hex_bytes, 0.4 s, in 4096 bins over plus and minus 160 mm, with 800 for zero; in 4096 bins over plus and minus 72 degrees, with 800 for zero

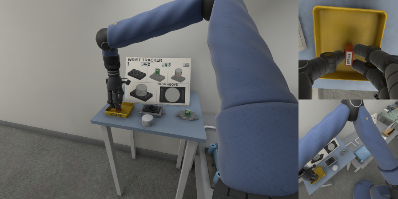R -182 401 640, 0 100 0, -23 0 -97, 12, tips 0 -18 176, 15 17 178, -15 17 178. Head -37 30. Camera 1330, 0 50 87, 100 0 0

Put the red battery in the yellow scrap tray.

8007F579B800800800D8380077B80380087E80A80087E80A800800
